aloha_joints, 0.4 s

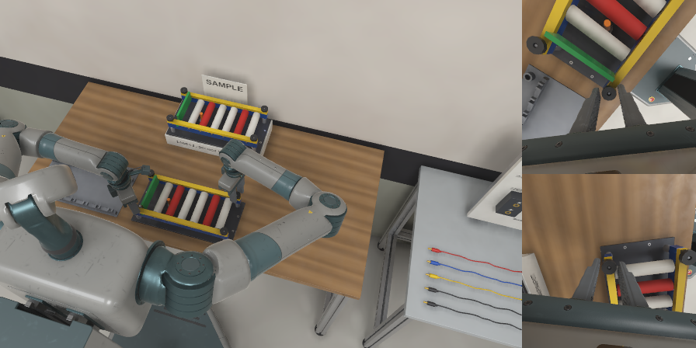R joints 64 39 -85 110 67 -86 -4, 533 -178 893, 0 0 -100, -96 26 0, 34. L joints 60 40 -92 133 59 -91 48, 386 151 895, 0 0 -100, -72 -70 0, 34. Torso joints 829. Base. Camera -145 -449 2235, 50 14 -86, 28 -96 1
[1.051, 0.691, -1.600, 2.317, 1.029, -1.584, 0.831, 0.27, 1.117, 0.679, -1.486, 1.912, 1.167, -1.498, -0.070, 0.27, 0.829, 0.000, 0.000, 0.000]

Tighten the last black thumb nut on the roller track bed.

[0.987, 0.691, -1.524, 2.313, 1.019, -1.631, 1.298, 0.00, 1.197, 0.681, -1.597, 1.911, 1.203, -1.426, -0.989, 0.27, 0.829, 0.000, 0.000, 0.000]
